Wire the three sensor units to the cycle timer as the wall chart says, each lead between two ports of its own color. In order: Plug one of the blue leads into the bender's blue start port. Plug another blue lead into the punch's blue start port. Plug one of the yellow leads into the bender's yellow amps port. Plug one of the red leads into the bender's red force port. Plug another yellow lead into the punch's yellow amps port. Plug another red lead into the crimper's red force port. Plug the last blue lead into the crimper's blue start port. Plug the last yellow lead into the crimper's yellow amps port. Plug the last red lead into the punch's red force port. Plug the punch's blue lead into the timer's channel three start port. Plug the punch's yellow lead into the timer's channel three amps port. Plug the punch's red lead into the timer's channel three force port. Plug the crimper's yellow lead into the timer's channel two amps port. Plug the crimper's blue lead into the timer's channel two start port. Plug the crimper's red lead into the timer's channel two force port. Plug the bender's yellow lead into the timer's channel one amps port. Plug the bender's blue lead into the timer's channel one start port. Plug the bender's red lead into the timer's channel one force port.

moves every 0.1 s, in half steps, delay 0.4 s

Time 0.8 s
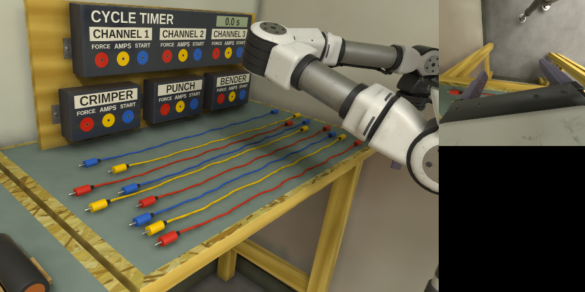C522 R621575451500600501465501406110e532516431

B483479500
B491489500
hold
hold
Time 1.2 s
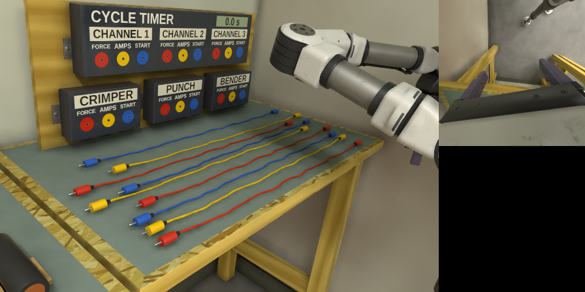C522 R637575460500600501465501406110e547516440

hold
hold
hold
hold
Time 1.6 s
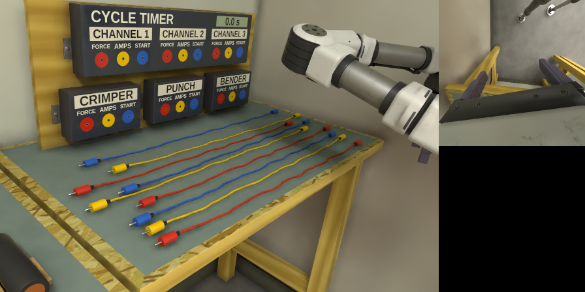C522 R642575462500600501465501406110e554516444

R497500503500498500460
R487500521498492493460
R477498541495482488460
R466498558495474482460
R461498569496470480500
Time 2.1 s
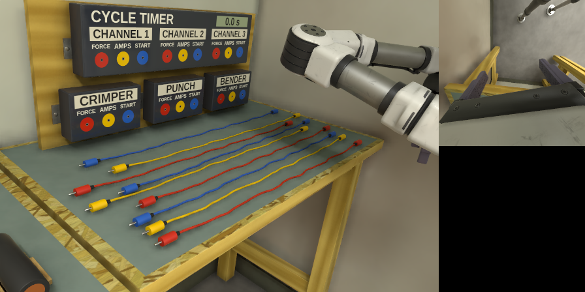C522 R642575462500600501465501406110e554516443

R458498575497468479500
R457498577499468477500
R457498577498468477500
R457496577500468479500
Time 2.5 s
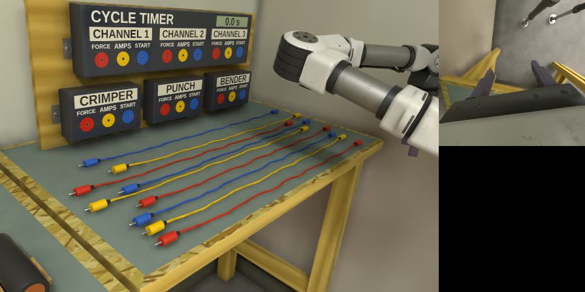C522 R637574470508600498477500403072e549521439

R458496578503468479500
R456496578506468478500
R456496578506468478500
R457496579506468478500
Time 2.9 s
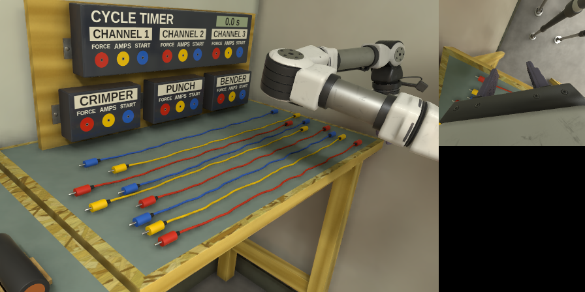C522 R628574486525597500500500400060e543529432

R457496579507468480500
R457494579510468479500
R456494581510468479500
R454494582511468481500
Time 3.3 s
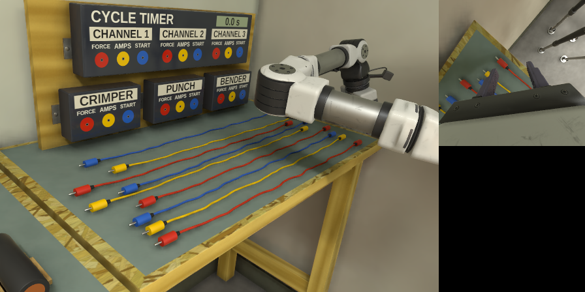C522 R619572503540591510524500403060e540536429

R454494582513468482500
R454494580514468481500
R453494581516468482500
R454496580516468485500
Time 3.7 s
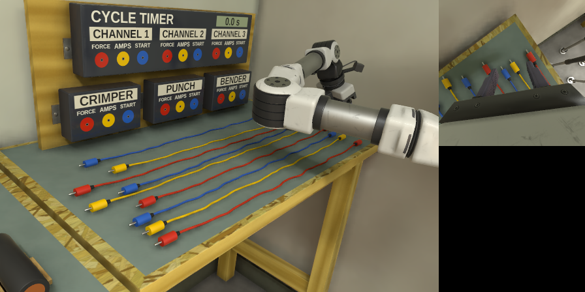C522 R609571521550583526546500411060e539542428

R463500566513474488500
R472504547511480491500
R483506525
R496508507503496500500
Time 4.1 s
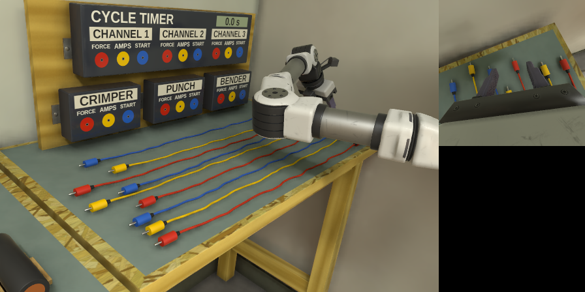C522 R599569538553572546566499425060e540548429

hold
hold
hold
R498522506500500500469
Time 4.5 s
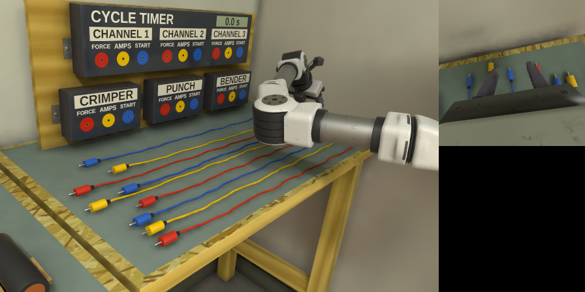C522 R592570549550564558576500435060e541551430

R495544512
R495554514
R495550512
R498542506
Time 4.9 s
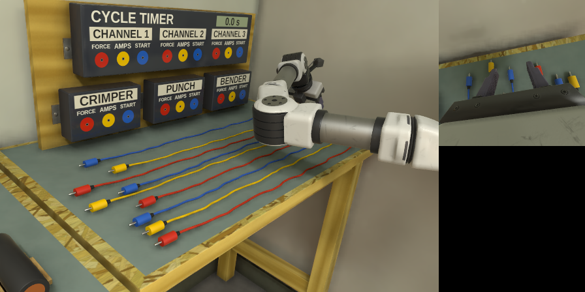C522 R593570549549564559577500436060e541552430

R499530502
R500518500
R500510500
R500506500
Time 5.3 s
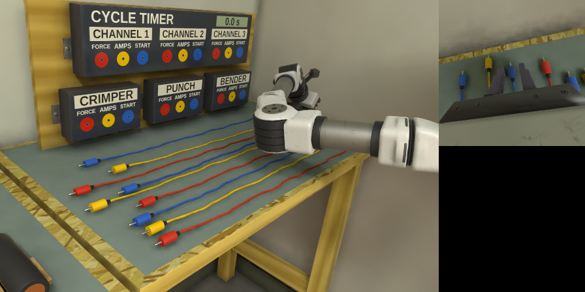C522 R591580552549564559577500436029e542557431

hold
hold
hold
R500504500
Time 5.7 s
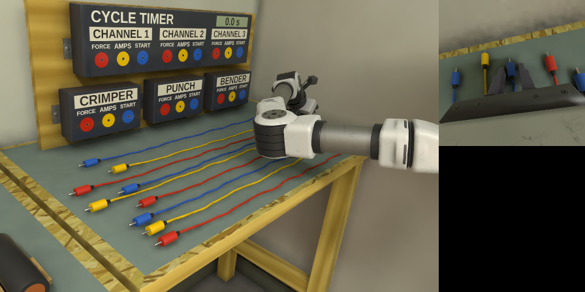C522 R591585552549564559577500436029e543559431

R500506500
R500506500
hold
hold
R500502500
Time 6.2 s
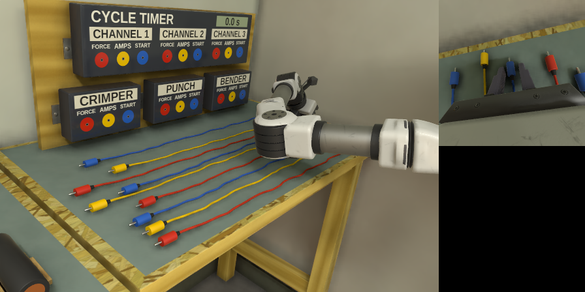C522 R591586552549564559577500436029e543560431

R499500502499502502471
hold
hold
hold
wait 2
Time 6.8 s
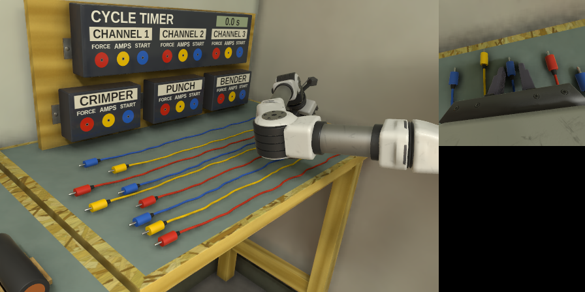C522 R591586552549564559576500435029e543560431

R499496502500498500500
R497476503500494500500
R495454503500488500500
R490446505500478500500e491468495
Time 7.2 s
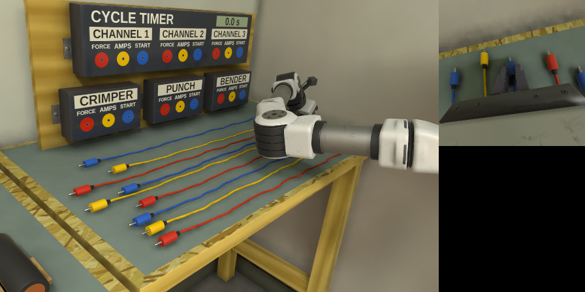C522 R591586552549565558576500435016e543559431

R485448505500468500500e488458489
R483452507501462498500
R481454507503462500500
R476460506502462501500
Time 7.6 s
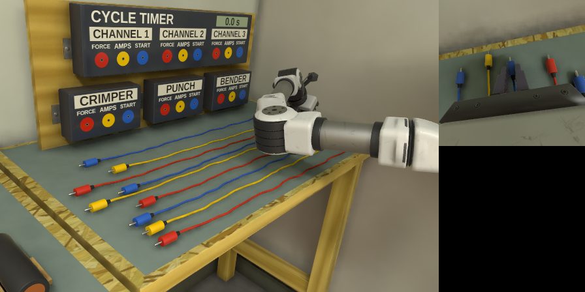C522 R590581553547565560579500439015e542556431

R472466505500462500500
R468474504500462500500
R463480502500460500500
R459486501500460500500
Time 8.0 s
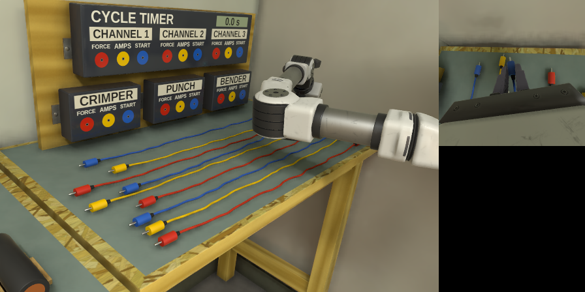C522 R587571554530564571592500461015e540546429

R457492500500462500500
R455496500500462500500
R450500499500462500500
R448504499500460500500
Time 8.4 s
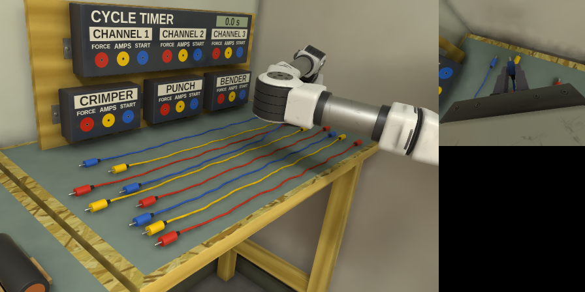C522 R580565555508564576599500489015e539538428

R446506498499460502500
R449506498499462502500
R450506499502462501500
R451510502502462501500
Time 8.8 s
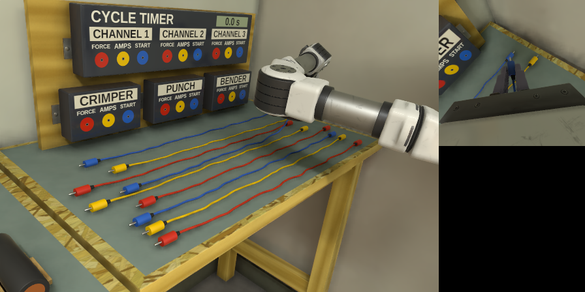C522 R571564555487564576599500517015e540535429

R454514505500462500500
R460518510499462502500
R463520515500462503500
R466516521502470501500
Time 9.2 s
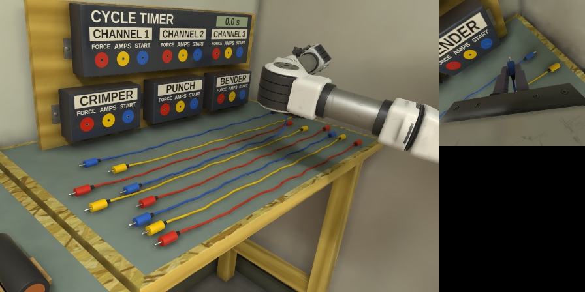C522 R559565554466564569589500545015e542534433

R467512522500480500500
R478506516
R489502509
R496500505
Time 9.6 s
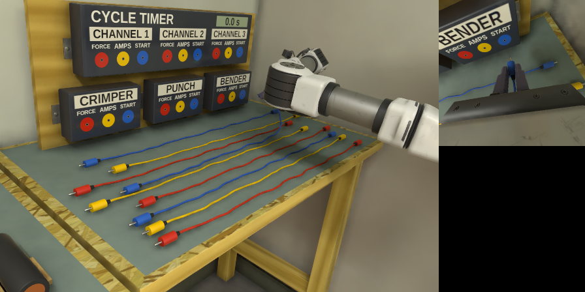C522 R550569557448564556573500568015e547535441

hold
hold
hold
R496502507
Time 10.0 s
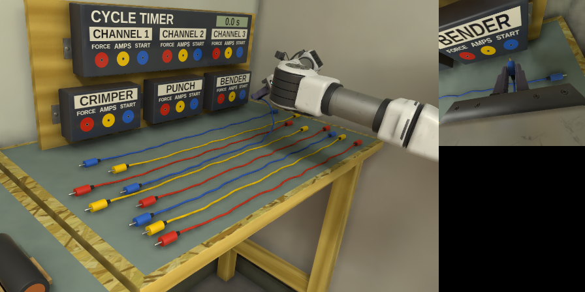C522 R545570560443564551567500574015e550536445

R491504516
R490506521
R489504519
R486502517
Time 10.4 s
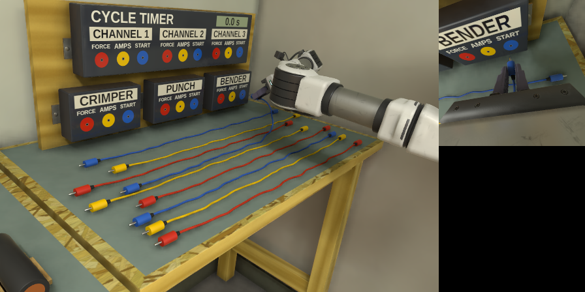C522 R545570561443564551567500574015e550536445

R486500517
R487500515
R487500512
R485498511
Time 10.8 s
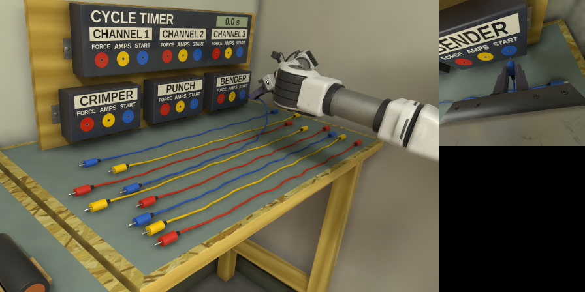C522 R542572565443564551567500574015e553537448

R485498514
R487496512
hold
hold
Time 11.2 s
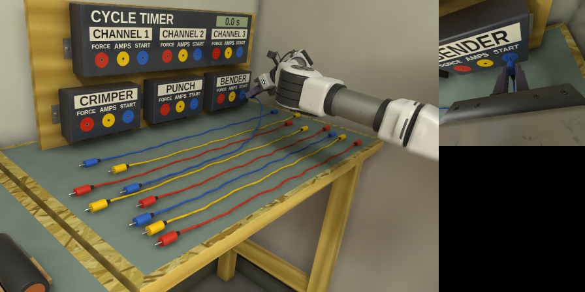C522 R539572568443565551567500574015e554537450

R487498512503500503500
R477498520505500504500
R480500517
hold
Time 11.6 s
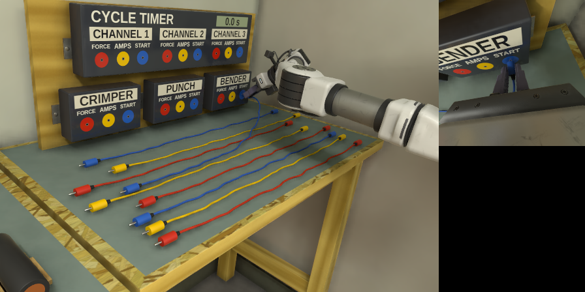C522 R538572569444565551567500574015e556538451

R493498505
R501500498502500501500
R503498497
hold
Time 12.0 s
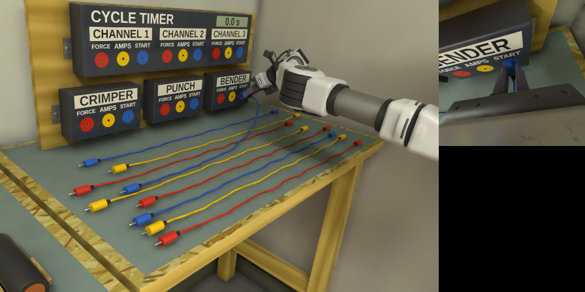C522 R537572570443565550566500575015e557538452

hold
R503498497500500500511
hold
hold
hold
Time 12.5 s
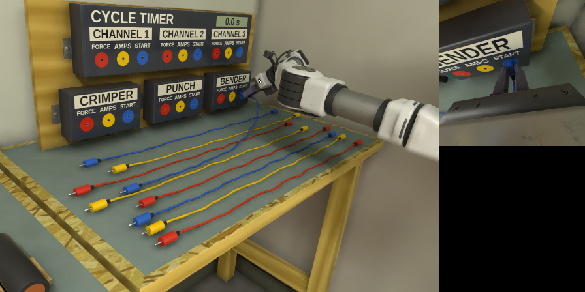C522 R537572570443564551567500575015e556538451

R503498497500500500516
R513490488
R527476473
R526464446500494500500
R512464425500486500500
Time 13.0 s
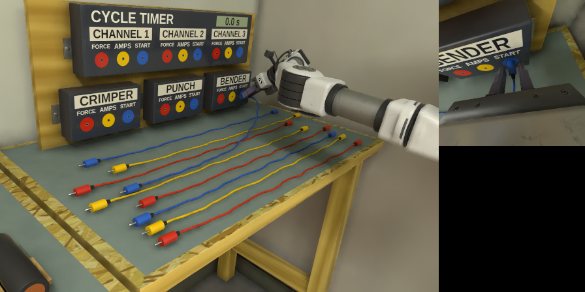C522 R537572569443564551567500575033e556538451

R476478415500478500500
R443492413498472499500
R425500413498470499500
R422500413500470500500e468490448
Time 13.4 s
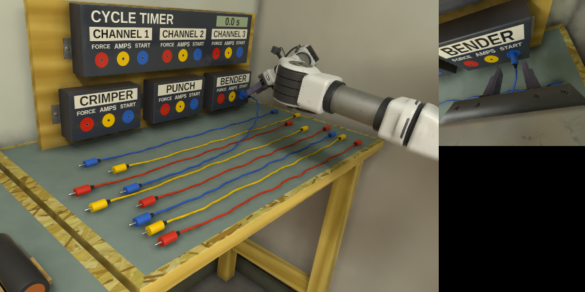C522 R542566561441564550565500576042e552535447

R423500412500468500500
R426500411500468500500
R426500411500470500500
R425500413500470500500
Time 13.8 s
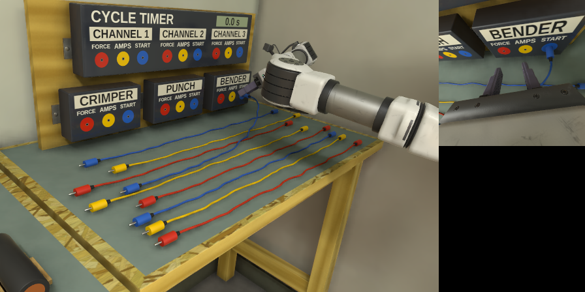C522 R530564542433564537549500587042e544533436

R426498411498468499500
R428498413498468499500
R428500413500470500500
R428500413499470502500
